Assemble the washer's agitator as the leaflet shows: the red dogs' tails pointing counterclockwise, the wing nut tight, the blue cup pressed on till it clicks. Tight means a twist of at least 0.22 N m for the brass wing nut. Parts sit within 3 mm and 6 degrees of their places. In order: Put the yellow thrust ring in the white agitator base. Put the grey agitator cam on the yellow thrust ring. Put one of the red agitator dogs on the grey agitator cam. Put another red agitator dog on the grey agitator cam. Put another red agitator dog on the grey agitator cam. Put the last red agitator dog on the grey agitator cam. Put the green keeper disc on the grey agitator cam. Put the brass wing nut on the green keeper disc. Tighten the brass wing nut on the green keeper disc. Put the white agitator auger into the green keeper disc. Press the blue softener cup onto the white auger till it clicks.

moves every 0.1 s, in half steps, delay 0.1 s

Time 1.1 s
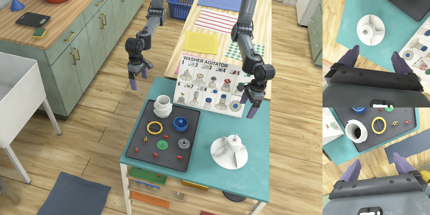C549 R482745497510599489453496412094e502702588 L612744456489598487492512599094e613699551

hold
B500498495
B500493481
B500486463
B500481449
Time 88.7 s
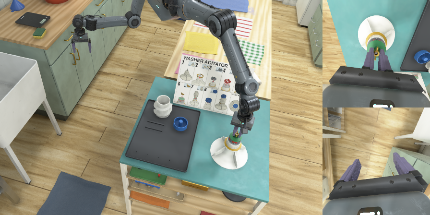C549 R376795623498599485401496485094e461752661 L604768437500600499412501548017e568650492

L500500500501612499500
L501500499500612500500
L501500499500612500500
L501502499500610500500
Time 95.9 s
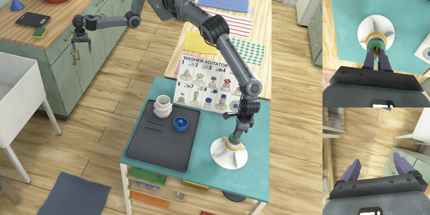C549 R376795623498599485401496485094e461752661 L604769437500600500530500596017e562655488

L500500500500526500500
hold
hold
L500500500
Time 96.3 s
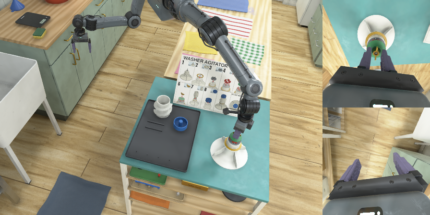C549 R376795623498599485401496485094e461752661 L604769437500600501549500587044e560657487

L500500500500500500500
hold
hold
L500500500500452500500
L500500500500406500500e517480512
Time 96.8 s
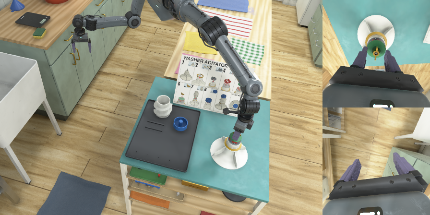C549 R376795623498599485401496485094e461752661 L604769437500600501545500589050e560657487

L500500500500392500500
L500500500500390500500
L500500500500390500500
L501500501500390500500
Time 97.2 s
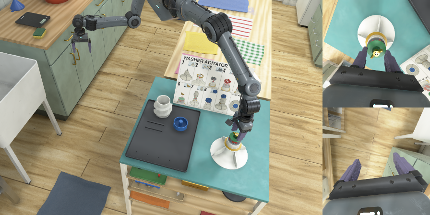C549 R376795623498599485401496485094e461752661 L604769437499600500465500594050e564653489

L500500500500390500500
L501498499500390500500
L500500500500388500500
L500500500501388499500
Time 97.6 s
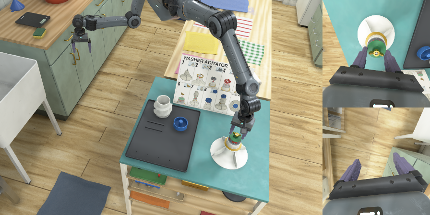C549 R376795623498599485401496485094e461752661 L604769437499600500407499536050e569651492

L500500500501390499500
L500500500500392500500
L501500501500390500500
L500500500500390500500
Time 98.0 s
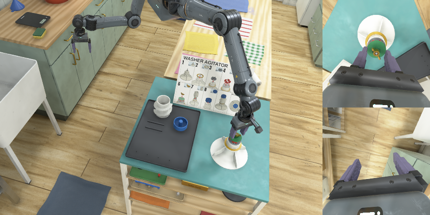C549 R376795623498599485401496485094e461752661 L604769437500600500411500454050e574651495

L499500499500390500500
L500500500500390500500
L501500501500390500500
L501500499501390499500
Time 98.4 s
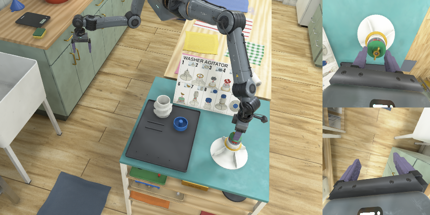C549 R376795623498599485401496485094e461752661 L604769437500600499476499403050e580653498

L501500499501390499500
L499500499500390500500
L500500500500390500500
L500500500500390500500
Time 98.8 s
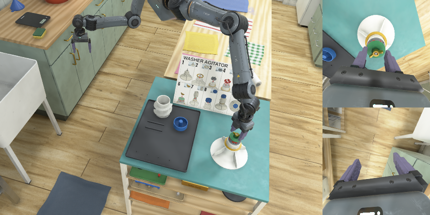C549 R376795623498599485401496485094e461752661 L604769437500600500557500418050e584657500

L500500500500390500500
L499500501500390500500
L500500500500390500500
L500500500500390500500
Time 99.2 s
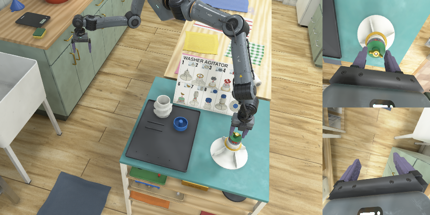C549 R376795623498599485401496485094e461752661 L604769437500600500600500498050e589664503

L500500500500390500500
L500500500500390500461
L500500500500392500500
L500500500500400500500
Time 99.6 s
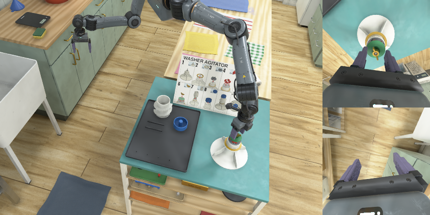C549 R376795623498599485401496485094e461752661 L604769437500600500575500566050e590668504

L500500500500438500500
L500500500500484500500
L500500500500542500500
L500500500500590500500
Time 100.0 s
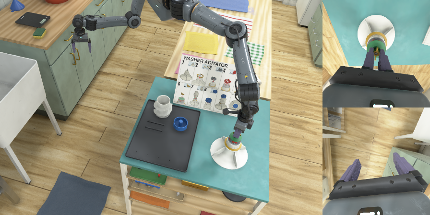C549 R376795623498599485401496485094e461752661 L604769437500600500557500582017e591671505

L500500500500608500500
L500500500500610500500
L500500500500610500490
L500500500500610500500
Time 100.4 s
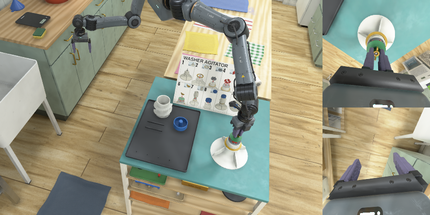C549 R376795623498599485401496485094e461752661 L604769437500600500597500523017e590666504

L500500500500610500500
L500500500500610500500
L500500500499610499500
L500500500499610499500
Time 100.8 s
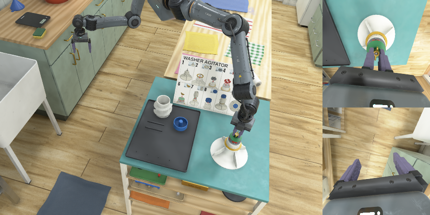C549 R376795623498599485401496485094e461752661 L604769437500600500576500435017e586659501

L500500500500610500500
L500500500500610500500
L500500500500612500500
L500500500499610499500
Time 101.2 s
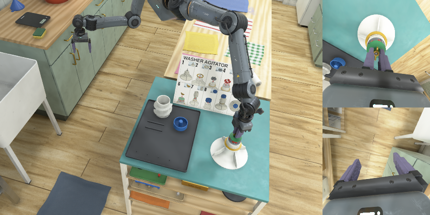C549 R376795623498599485401496485094e461752661 L604769437499600500512500401017e583655500

L500500500499610499500
L500500500500610500500
L500500500500610500500
L500500500499610499500e481494488
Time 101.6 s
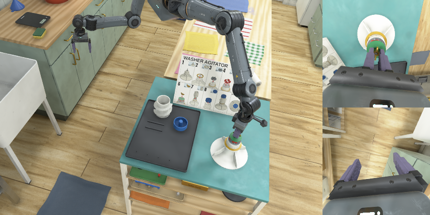C549 R376795623498599485401496485094e461752661 L604769437499600500426500432017e576652496

L500500500499610499500
L500500500500610500500
L500500500501610499500
L500500500501610499500
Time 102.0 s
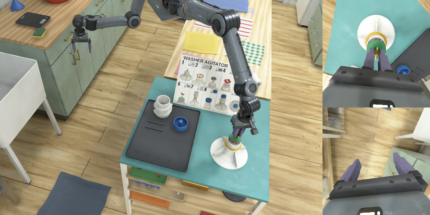C549 R376795623498599485401496485094e461752661 L604769437500600500400500510017e571651493

L500500500500610500500
L500500500500610500500
L500500500500610500500
L500500500500610500500
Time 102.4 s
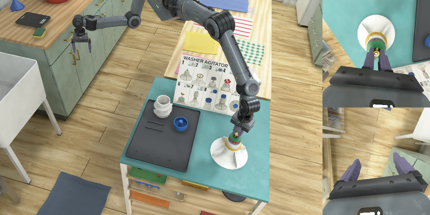C549 R376795623498599485401496485094e461752661 L604769437500600500433500574017e567652491

L500500500500610500500
L501500499500610500500
L501500499500610500500
L501500499499604499533
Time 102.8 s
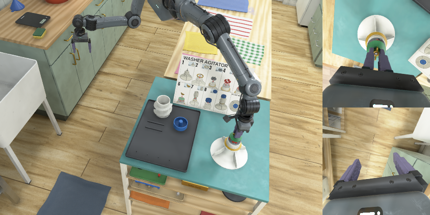C549 R375795623498599485401496485094e461752661 L604769437500600500521500598017e562656487

L500500500499566499500
L500500500500524500500
hold
L500500500500500500500
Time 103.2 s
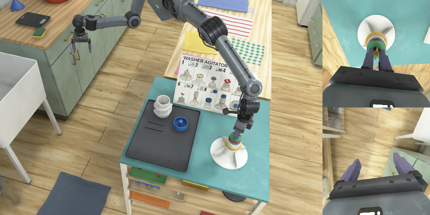C549 R376795623498599485401496485094e461752661 L604769437500600500549500587026e560657487

hold
hold
hold
hold
L500500500500454500500
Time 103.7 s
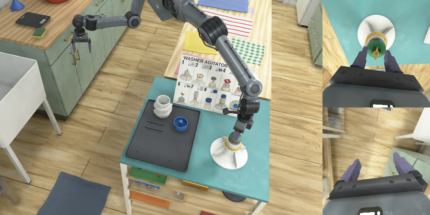C549 R376795623498599485401496485094e461752661 L604769437500600500549500587050e560657487

L501500499500406500500e518484511
L501500499500390500500
L500500500500390500500
L500500500500390500500
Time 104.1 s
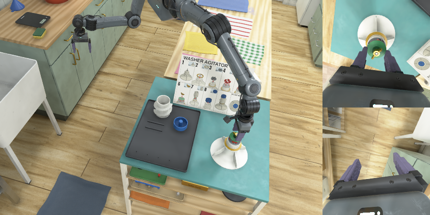C549 R376795623498599485401496485094e461752661 L604769437500600500485500599050e563654488

L500500500500390500500
L501500501500390500500
L500500500500390500500
L500500500500390500500
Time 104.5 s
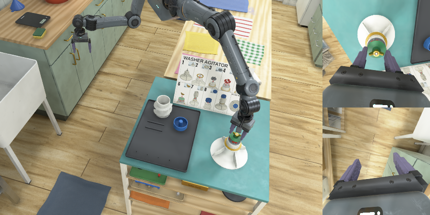C549 R376795623498599485401496485094e461752661 L604769437500600500416500555050e568652491

L500500500500390500500
L500500500500390500500
L500500500500390500500
L500500500500390500500
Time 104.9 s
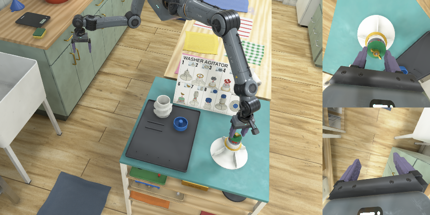C549 R376795623498599485401496485094e461752661 L604769437500600500404500474050e573651494

L500500500500390500500
L500500500500392500500
L501500499500392500500
L500500500500390500500e528516515
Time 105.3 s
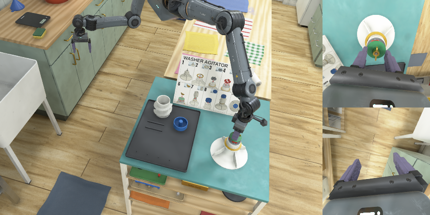C549 R376795623498599485401496485094e461752661 L604769437500600499455499411050e578652497

L500500500500390500500
L500500500500390500500
L500498500500390500500
L500498500501390501500
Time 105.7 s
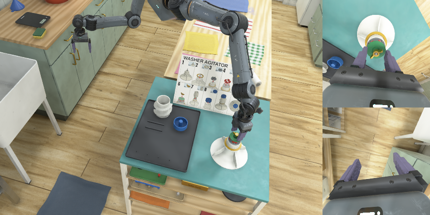C549 R376795623498599485401496485094e461752661 L604769437500600499537499407050e584656500

L500500500501390501500
L500502500500390500500
L500500500500390500500
L500500500500390500500
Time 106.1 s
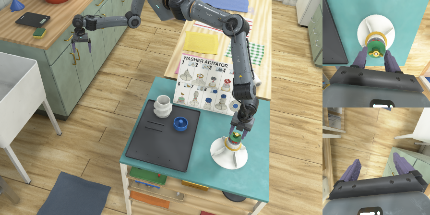C549 R376795623498599485401496485094e461752661 L604769437500600499594500466050e587661502

L500500500500392500500
L500500500500392500500
L500500500500390500461
L500500500500390500500
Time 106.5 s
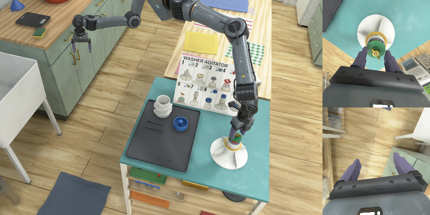C549 R376795623498599485401496485094e461752661 L604769437500600500588500547050e590667504

L500500500501400501500
L500500500501438501500
L500500500500484500500
L500500500500542500500
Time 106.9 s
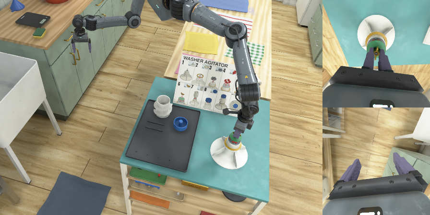C549 R376795623498599485401496485094e461752661 L604769437500600500547500588017e591673505

L500500500500588500500
L500500500500608500500
L500500500500610500490
L500500500499610499500
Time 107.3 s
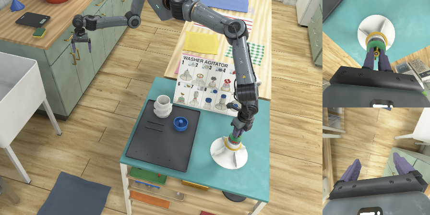C549 R376795623498599485401496485094e461752661 L604769437500600500591500542017e590669504

L500500500499610499500
L500500500500610500500
L501500499501610499500
L501500499501610499500
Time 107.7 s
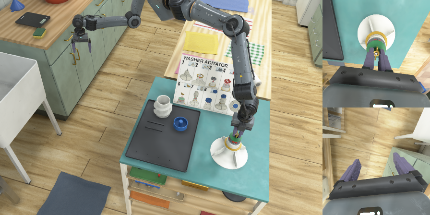C549 R376795623498599485401496485094e461752661 L604769437500600500587500451017e587661502

L501500499499610499500
L500500500499610499500
L500500500499610499500
L501500499500610500500
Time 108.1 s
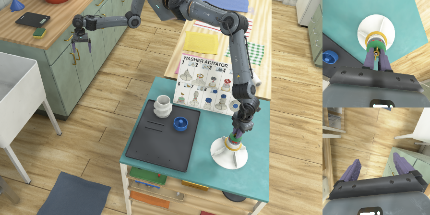C549 R376795623498599485401496485094e461752661 L604769437500600500532500405017e584657500

L501500499500610500500
L500500500499610499500
L500500500499610499500
L500500500500610500500
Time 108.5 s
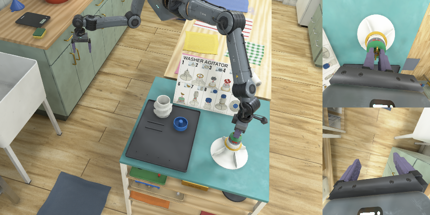C549 R376795623498599485401496485094e461752661 L604770437500600500450500413017e579653498

L500500500500610500500
L500500500500608500500
L500500500500608500500
L499500499500610500500
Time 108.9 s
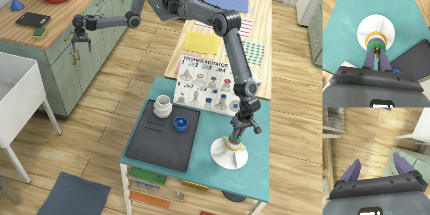C549 R376795623498599485401496485094e461752661 L604770437499600500401499489017e572651494

L499500499500610500500
L499500499500610500500
L500500500500610500500
L500500500500610500500
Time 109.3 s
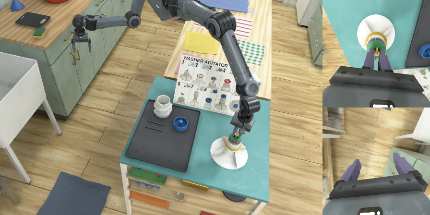C549 R376795623498599485401496485094e461752661 L604770437500600500419499559017e568652491

L500500500500610500500
L500500500500610500500
L500500500500608500500
L500500500500608500500e489508494
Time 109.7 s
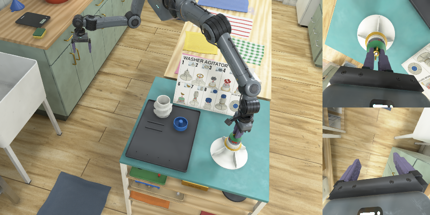C549 R376795623498599485401496485094e461752661 L604770437500600501500499600017e562655488

L500500500500602500533
L500500500500566500500
L500500500500526500500
hold
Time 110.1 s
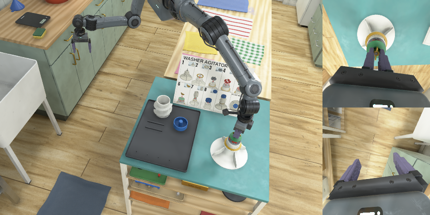C549 R376795623498599485401496485094e461752661 L604770437500600501549500587019e561657487

hold
hold
hold
hold
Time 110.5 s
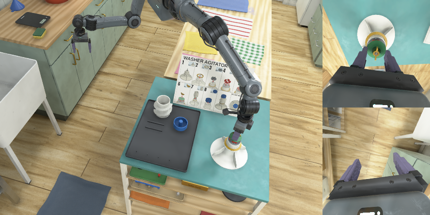C549 R376795623498599485401496485094e461752661 L604770437500600501549500587050e561657487

hold
L500500500500454500500
L500500500500406500500
L500500500500390500500
L500500500499390499500
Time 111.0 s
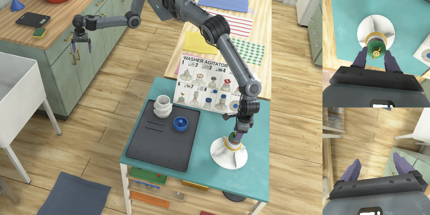C549 R376795623498599485401496485094e461752661 L604770437500600501495499600050e563655488

L500500500499390499500
L500500500500390500500
L500500500500390500500
L501500499500390500500
